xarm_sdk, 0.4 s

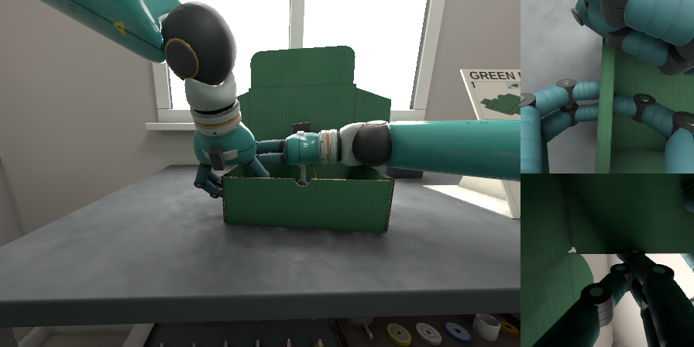R 600 78 99, 24 97 -10, -97 24 2, 0, tips 0 24 141, 12 17 155, -12 17 155. L 540 85 33, 55 -2 -83, -4 -100 -1, 4, tips 0 10 127, 12 -12 128, -12 -12 129. Base. Camera 188 8 153, 97 9 -23, 9 -100 0
right.set_servo_cartesian([599.7, 78.2, 98.6, 170.7, 84.0, -113.0])
right.set_gripper_position(0)
right.move_thumb(0.0, 24.4, 141.4)
right.move_index(11.5, 16.6, 155.1)
right.move_middle(-11.5, 17.1, 155.2)
left.set_servo_cartesian([539.9, 84.6, 32.5, -179.6, -33.5, -2.5])
left.set_gripper_position(28)
left.move_thumb(0.0, 9.7, 127.4)
left.move_index(11.5, -11.5, 128.4)
left.move_middle(-11.5, -11.5, 128.6)
base.move(0.0, 0.0, 0.0)

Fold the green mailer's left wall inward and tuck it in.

right.set_servo_cartesian([598.9, 78.6, 77.2, 178.1, 83.1, -105.7])
right.move_thumb(0.0, 33.7, 134.3)
right.move_index(11.5, 4.9, 152.6)
right.move_middle(-11.5, 11.3, 154.8)
left.set_servo_cartesian([539.7, 83.0, 30.8, -179.9, -33.2, -2.7])
left.set_gripper_position(0)
left.move_thumb(0.0, -2.1, 116.4)
left.move_index(11.5, -1.5, 124.5)
left.move_middle(-11.5, -3.6, 125.8)
